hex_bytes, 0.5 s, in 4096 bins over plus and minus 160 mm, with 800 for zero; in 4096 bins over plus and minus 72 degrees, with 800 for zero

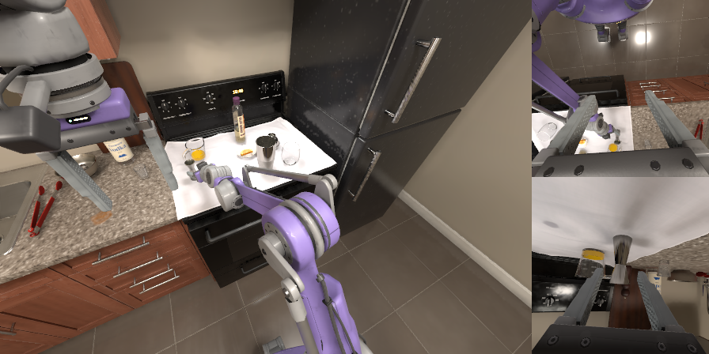R -296 587 614, -59 49 64, -74 0 -68, 56. L -186 224 190, 0 100 0, -90 0 -43, 80. Camera 673, 0 72 70, 100 0 0

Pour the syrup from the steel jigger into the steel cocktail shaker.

7F07FEB267EE7F78024CC800800800800800800000
